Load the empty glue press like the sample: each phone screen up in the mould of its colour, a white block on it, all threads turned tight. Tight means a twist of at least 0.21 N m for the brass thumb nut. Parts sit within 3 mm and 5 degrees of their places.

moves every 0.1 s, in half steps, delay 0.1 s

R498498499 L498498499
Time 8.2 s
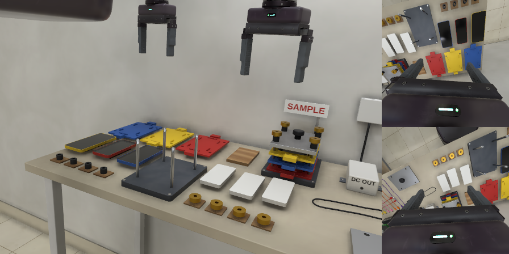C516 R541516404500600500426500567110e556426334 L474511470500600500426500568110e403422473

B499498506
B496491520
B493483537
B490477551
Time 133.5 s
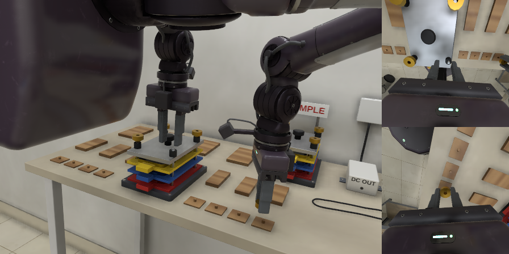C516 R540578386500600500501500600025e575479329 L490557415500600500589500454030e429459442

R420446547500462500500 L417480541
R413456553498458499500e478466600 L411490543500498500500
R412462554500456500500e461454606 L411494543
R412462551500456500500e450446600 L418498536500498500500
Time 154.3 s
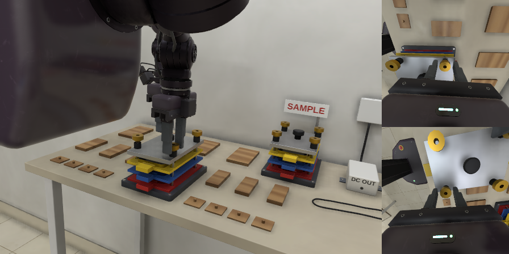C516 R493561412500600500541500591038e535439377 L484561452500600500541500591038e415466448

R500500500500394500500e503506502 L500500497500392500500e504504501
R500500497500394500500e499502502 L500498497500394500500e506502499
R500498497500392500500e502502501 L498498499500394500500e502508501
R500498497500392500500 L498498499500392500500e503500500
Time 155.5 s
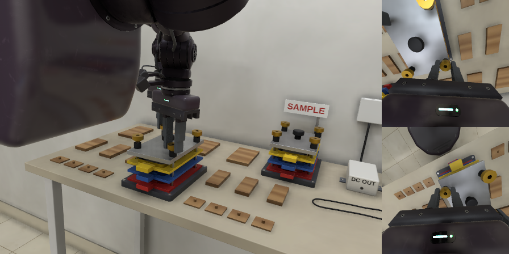C516 R493561413500600500437500578027e534439377 L484561452500600500437500578027e415466448

R501500496500614500500 L498500499500614500500
R501500496500614500500 L498500499501614498500
R501500496500616500500 L498500499501616498500e512470487
R501500496500616500500 L498500499502616501500
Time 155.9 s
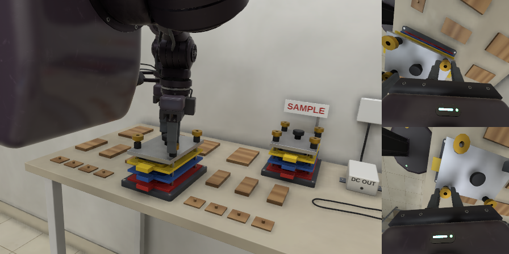C516 R493561413500600500521500598027e541445378 L484561452501600499521500598027e416460446

R501500496500616500500e518526503 L498500499502616501500
R501500496500616500500 L498500499503614500500
R501500496500614500500 L498500499503614500500e509488492
R501500496500614500500 L498498499500616500500e503502500
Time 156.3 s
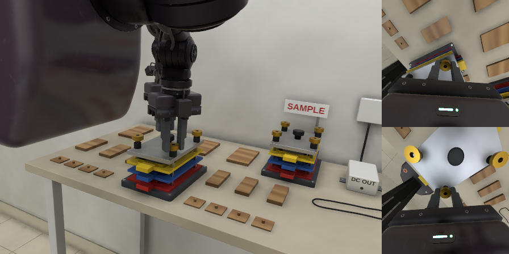C516 R493561413500600500589500545027e545451378 L484562452500600500589500545027e419453443

R501500496500616500500 L498498499500616500500
R501500496500616500500e512524501 L498498499500616500500e507498498
R501500496499616502500 L500498500503616500500e503506502
R501500496499616502500 L500498500501614498500e502508504
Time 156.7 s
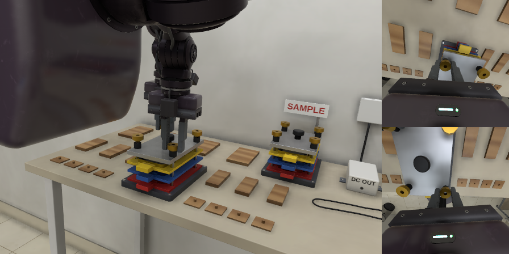C516 R493561413500600501591500459027e548457378 L484562452500600500591500458027e420452442

R501500496500616500500 L500498500500614500500e503502500
R501500496500614500500 L500498500500616500500e504502498
R501500496500614500500 L500498500501616498500e504500498
R501500496499616502500e503514502 L500498500501616498500e506500499
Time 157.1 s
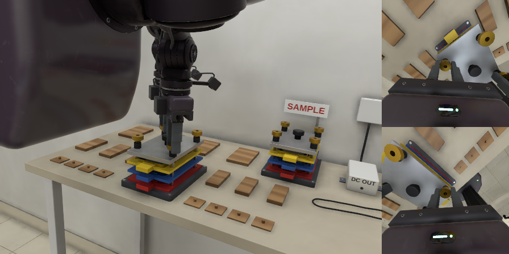C516 R493562413500600501525501403027e551462378 L484562452500600500525500403027e420453442

R500500497499616502500e499500502 L500498500500616500500e503504502
R500500497500616500500 L498498499500614500500e504506501
R500500497498616499500e499504502 L498498499500616500500e504500498
R500500497500614500500e496496502 L498498499500616500500e503502500
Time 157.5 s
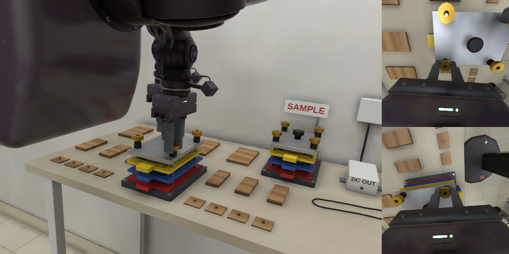C516 R493562413500600500440500420027e552464378 L484562452500600500440500420027e420452442

R500500497500616500500 L500498497500616500500
R500500497500616500500e507520500 L500500497500614500500
R500500497500606500511 L500500497501606498511
R500500497500566500500 L498498499501566498500
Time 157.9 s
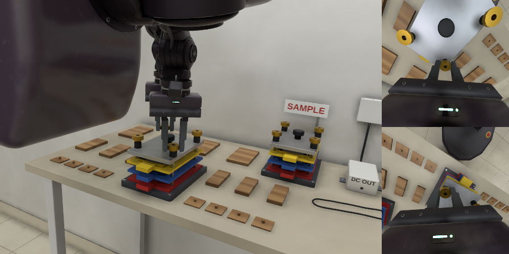C516 R493562413500600500400500496027e552466378 L484562452500600500400500495027e422450440

L498498499502524501500
hold
R498498499500500500500
R498498499
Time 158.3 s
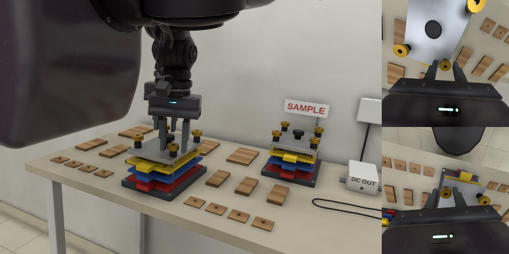C516 R493562412500600500401500515038e553468378 L484562452500600500401500515038e423447439

hold
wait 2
R498498499500452500500e497488500 L500500497500452500500
R498498499500404500500 L500500497500404500500
R500500497500390500500e493478500 L498500499500388500500
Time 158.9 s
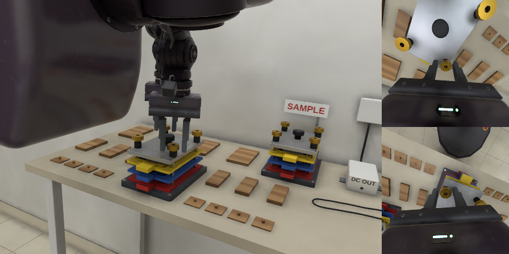C516 R493562413500600500401500489038e552467378 L485562452500600500401500490038e422448439

R498500499500388500500 L498498499500388500500
R498498499500388500500 L497498498501388498500
R500498497500388500500e490476500 L498498499501390498500
R498500496500388500500 L498498499500390500500
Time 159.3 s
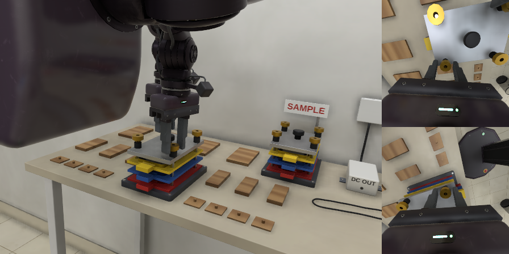C516 R493562413500600500443500418038e551462378 L484562452500600500444500417038e419455444

R500498497500388500500 L498498499500388500500
R500498497500388500500e487476500 L500500497500388500500
R498498499500390500500 L500500497500388500500
R498498499500388500500 L497500498500388500500
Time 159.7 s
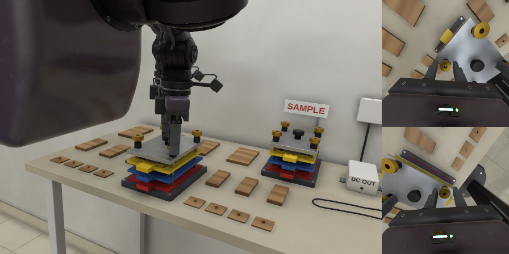C516 R493562413500600500526500404038e548456378 L485562452500600500526500403038e416462447

R498498499500388500500e483474500 L498498499500390500500
R500500497500390500500 L500498497500390500500e502508501
R498498499502390501500 L500498497500388500500e506502499
R500498497502388501500 L500498497500388500500e507496498
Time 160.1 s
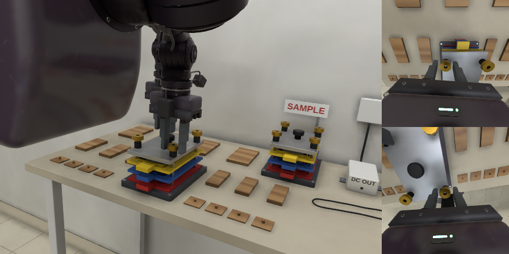C516 R493562413500600500590500457038e544451378 L484562452500600500590500457038e415467449

R500498497500388500500 L498500499500388500500
R498498499500388500500 L498498499502390501500e506502499
R498500499500388500500 L498500499500388500500e506502499
R500500497500390500500 L500498497500388500500e504496498
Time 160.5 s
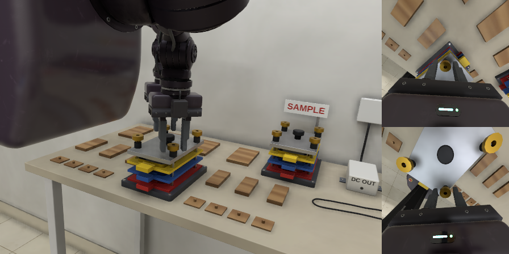C516 R493562413500600500591500541038e540445378 L484562452500600500591500541038e415467449

R500498497500390500500 L500498497500388500500
R498498499500388500500e487488500 L500496497500388500500e506500499
R498498499500388500500 L497500498500388500500e504494498
R501498498500388500500e500500500 L500498497500390500500e506496499
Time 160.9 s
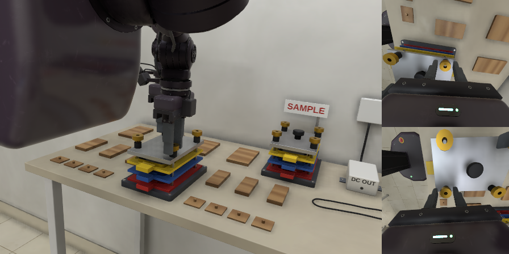C516 R493562413500600500528500596038e536441377 L484562452500600500528500596038e415467449

R500500497500396500462 L500500497500398500462
R500500497500440500500 L501498498500438500500
R498498499500484500500 L498498499500482500500
R498498499500504500500 L497498498500504500500
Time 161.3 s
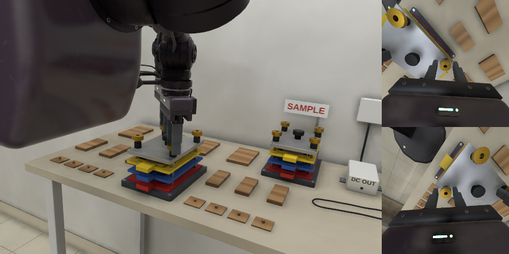C516 R493562413500600500469500595029e534439377 L485562452500600500469500595038e415468449

R501498496500516500500 L498500496500516500500
R500498497500552500500 L498498499500552500500e509484494
R500500497500592500500 L498500499500592500500
R500500497500608500500 L498498499502608501500
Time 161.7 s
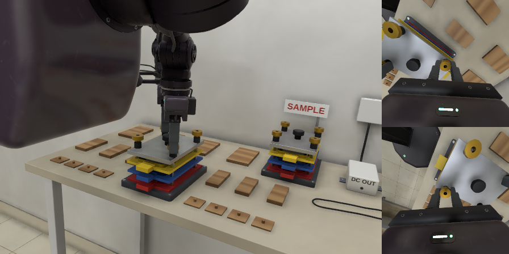C516 R493562413500600500498500600025e536440377 L484562452500600500498500600025e415466448

R500498497500610500500 L498498499503612500500e513472490
R500498497502612501500 L498498499501612498500
R500498497502612501500 L498498499500610500500
R500498497500610500500 L498498499502610501500e516470485
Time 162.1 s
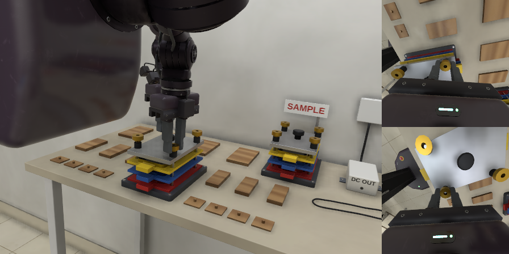C516 R493562413500600500574500567025e542447378 L484562452500600500574500567025e417460446

R500500497500610500500 L498498499503612500500
R500500497500612500500e516524502 L498498499501612498500
R500500497500612500500 L498498499500610500500e512486491
R500500497500610500500 L498498499500610500500e507498498
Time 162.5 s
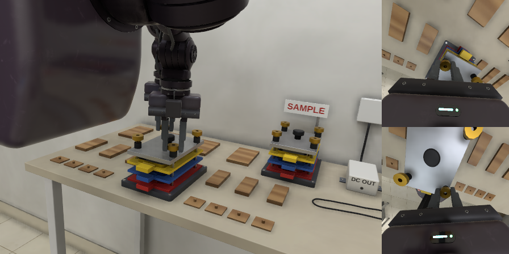C516 R493562413500600500599500487025e546453378 L484562452500600500599500487025e419454443

R500500497500610500500 L498498499500610500500e506502499
R500500497500612500500 L498498499501612498500e502506501
R501500496500612500500 L498498499501612498500e503502500
R501500496500612500500 L498498499500610500500e507500498
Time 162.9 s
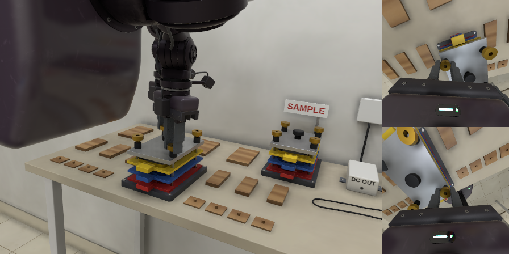C516 R493562413500600500555500417025e549458378 L484562452500600500555500417025e419453443

R501500496500612500500 L498500499500610500500e504506501
R501500496500610500500 L498498499500612500500e503506502
R501498496500610500500 L498498499500612500500e504502501
R501498496500612500500e500500500 L498498499500612500500e503506502
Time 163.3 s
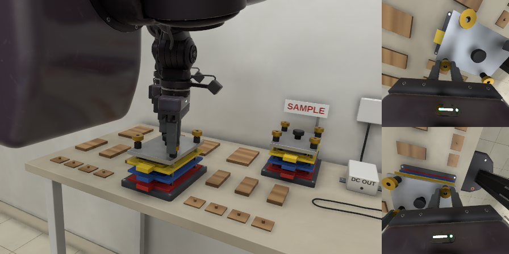C516 R493562413500600500474500404025e551463378 L484562452500600500473500404025e420453443

R501498496500612500500 L498498499500612500500e503502500
R501500496500612500500e503508500 L498498499500610500500e507500498
R501500496500612500500e497494500 L498498499500610500500
R501500496500610500500 L498498499500612500500
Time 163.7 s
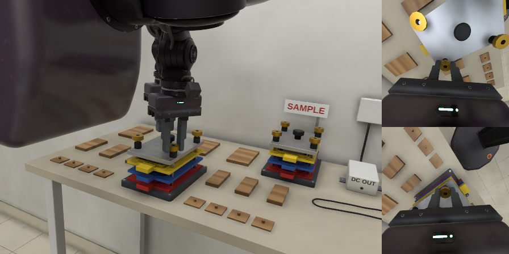C516 R493562413500600500409500458025e552465378 L484562452500600500410500457025e420453443

R501500496500602500500e506514499 L498498499500604500500
R501498496500564500500 L498498499500564500500
R501498496500522500500 L498498499503522500500
hold
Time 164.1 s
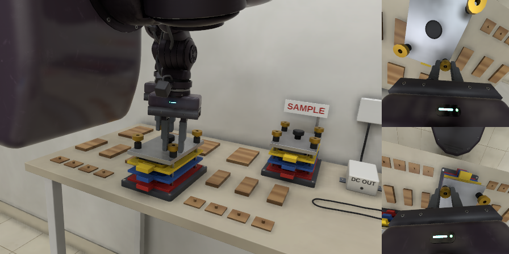C516 R493562413500600500401500516025e552466378 L484562452500600500401500516025e422448439

hold
L498498499500500500500
hold
hold
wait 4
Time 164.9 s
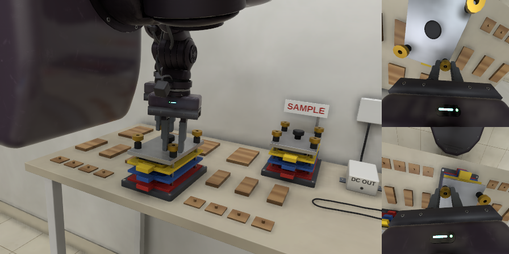C516 R493562413500600500401500517025e552466378 L484562452500600500401500517025e422448439

hold
hold
hold
hold
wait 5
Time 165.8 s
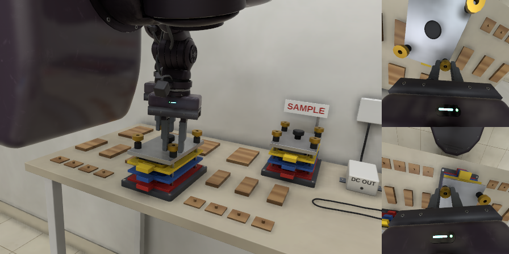C516 R493562413500600500401500517025e552466378 L484562452500600500401500517025e422448439

hold
hold
hold
hold
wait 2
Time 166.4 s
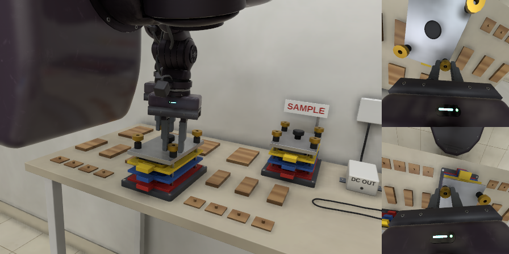C516 R493562413500600500401500517025e552466378 L484562452500600500401500517025e422448439

hold
R501498496500500500518 L498498499500502500518
R501498496500502500500
R501498496500502500500 L498498499502502501500
R501498496500502500500
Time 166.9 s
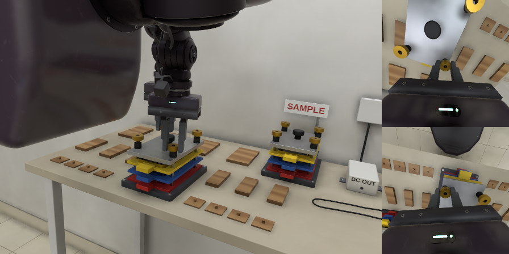C516 R493562413500600500402500518025e552466378 L484562452500600500402500518025e422448439

L500498497500502500500
R498498499500492500500 L500498497500494500500
R497494500500456500500 L500494497500456500500
R498488499500416500500e494478498 L498490499500416500500
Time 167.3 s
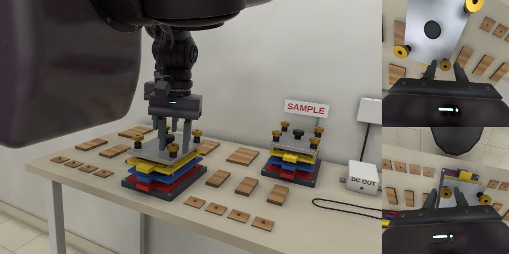C516 R493562412500600500401500517043e552466378 L484562452500600500401500517043e423448439

R498482499500398500500e491468496 L498482499500400500500
R497478498500396500500e492468494 L498478496500398500500
R501476498500398500500e493470492 L495476496501398498500
R509480502500398500500e494470491 L489480494500396500500
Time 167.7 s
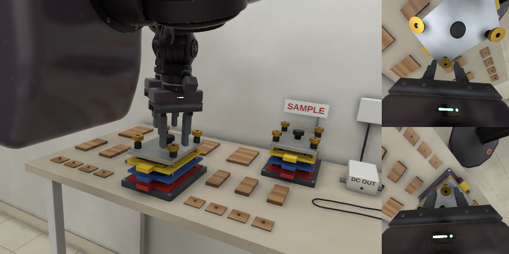C516 R493558413500600500415500448043e551460377 L484558452500600500415500448043e419452442

R516488505500396500500e498474489 L482488491500396500500
R522494507500396500500e500480487 L476496489500396500500
R529498512501396498500e500482487 L471498486500396500500
R532498514501396498500e498480489 L466498482500398500500
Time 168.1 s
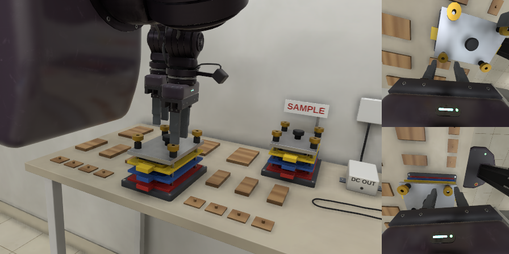C516 R497556414500600500478500402043e550453374 L481556451500600500479500402043e412456446

R532498517500396500500e496480492 L464500478500398500500
R532498524500396500500e492482497 L466500472500396500500
R528500529500396500500e486482502 L470500467500396500500e475508504
R526500532500396500500e480482507 L473498465500396500500e483498500
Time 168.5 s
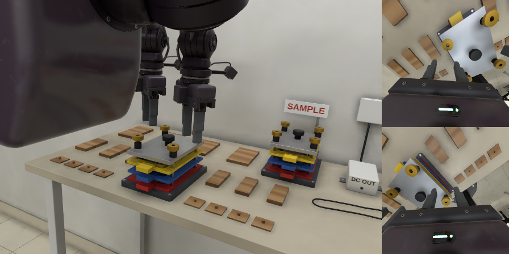C516 R504556418500600500555500417043e550449372 L473556446500600500555500417043e404460448

R519498534500398500500e479488512 L479498462500396500500e489504502
R513498537500398500500e485502516 L485498456500396500500e498496499
R507498540501396498500e482506521 L491500456499396502500e507496498
R502498541502396501500e480508523 L499498457500396500500e514494498
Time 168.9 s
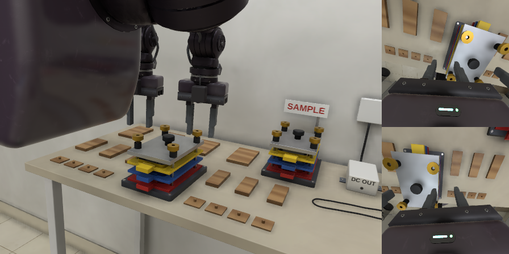C516 R509556427500600499598500482043e546446374 L469556438500600500598500482043e400460448

R497498538502396501500e482512524 L504500458500396500500e517494498
R492500534500396500500e478510526 L505500459500396500500e519504502
R490500530501396498500e476508525 L507500463498396499500e520496497
R491500526501396498500e478506519 L507500470498396499500e520496497
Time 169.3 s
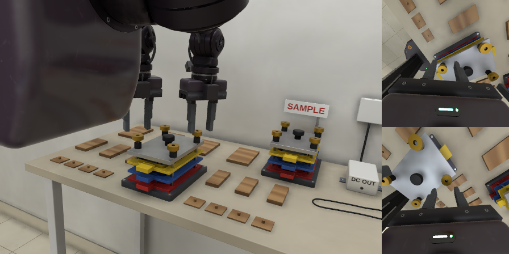C516 R508556436500600500581500558043e541448379 L469556429500600501581499558043e403459448

R492504517500396500500e486510515 L506504479500396500500e515514504
R496510509500396500500e495516514 L504512485499396502500e511520506
R498516503500396500500e494512511 L503516492500396500500e512504501
R498518499500396500500 L500516497500396500500e506508502
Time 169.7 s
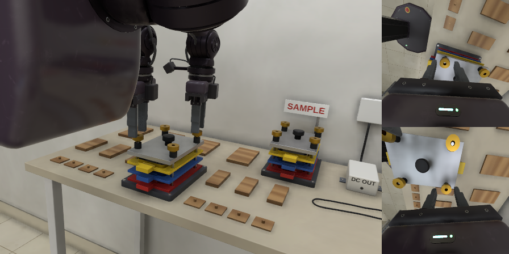C516 R507557440500600500515500599043e538449382 L471557424500600500514500599043e407461448

R500512497500396500500 L500512497500396500500e500520507
R500506497500404500500 L498508499500404500500e500524507
R498502499500442500500 L498504499501442498500
R500502497500480500500 L498500499500480500500
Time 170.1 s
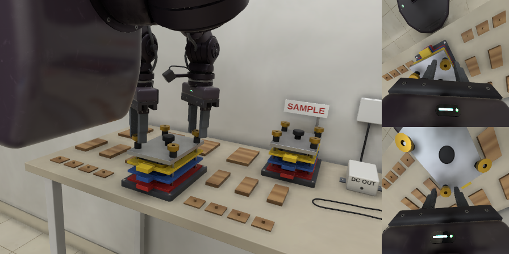C516 R507560440500600500441500580043e534447383 L471560424500600500441500580043e408464449

hold
R500498497
hold
hold
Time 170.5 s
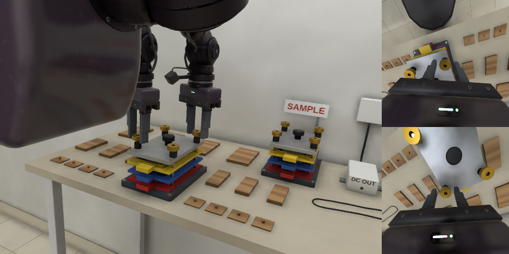C516 R507561440500600500434500575043e533446383 L471560424500600500434500575043e407464449

R500498497500502500460 L500500497500502500460
R501498498500506500460 L500500497500504500460
R501500498500508500460 L500498497500506500460
R500500497500514500500 L500498497500516500500
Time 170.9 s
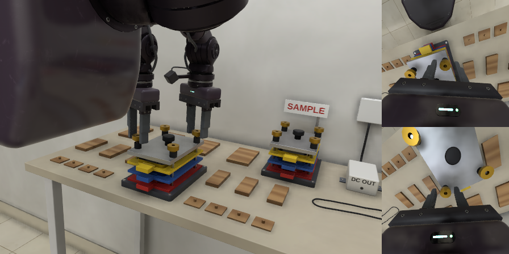C516 R507560440500600500436500577043e534446383 L471561424500600500435500576040e408464449

R500498497500552500460 L500498497501554498468
R500498497500594500500 L498500499500594500500e504482495
R500498497500612500500 L498500499500610500500
R500498497500614500500 L498500499500612500500e506478492
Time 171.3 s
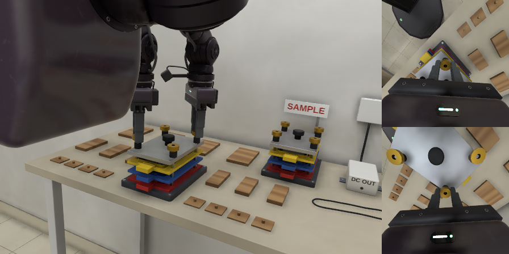C516 R507561441500600500481500598025e537450383 L471560424500600500481500598025e408462448

R500498497500614500500 L498500499500614500500
R500498497502614501500 L498500499500614500500
R501498496500612500500 L498500499502614501500e510476490
R501498496500612500500 L498500499501614498500
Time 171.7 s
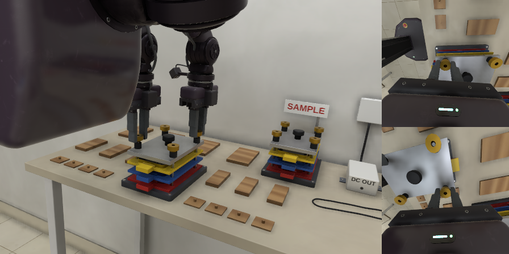C516 R507561441500600500564500577025e542457383 L471560424500600500563500577025e409457447

R501498496500614500500 L498500499500614500500e508474489
R500498497500614500500 L497500500502614501500
R500498497500614500500e509524502 L500500500503614500500
R501498496500614500500e503516502 L500500500501612498500
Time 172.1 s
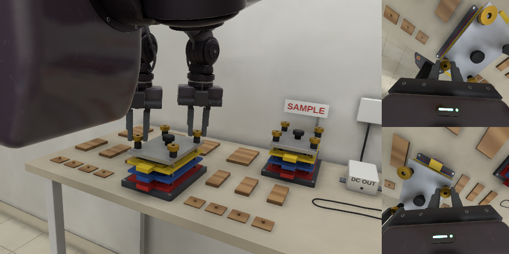C516 R507561441500600500600500500025e546464383 L471561424500600500600500500025e411452444

R501498496500614500500e500508503 L500500500501614498500e513474482
R500498497500614500500e498504503 L500500500503614500500
R500498497500614500500e498502503 L500500500501614498500
R500498497500614500500e495498504 L500500500500614500500
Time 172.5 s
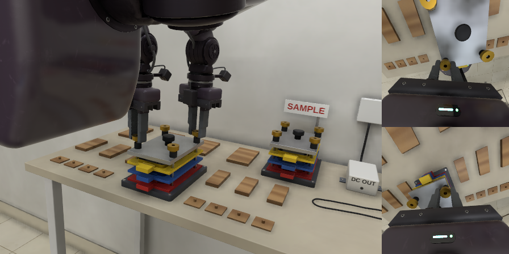C516 R507561441500600500564500423025e547466383 L470561424500600500564500423025e413445440

R500498497500614500500e495500504 L500500500501614498500
R500498497500612500500e499502502 L501500498501614498500
R500498497500614500500e499504502 L501500498500614500500e508496496
R500498497500614500500e496498502 L501500498500614500500e502506504
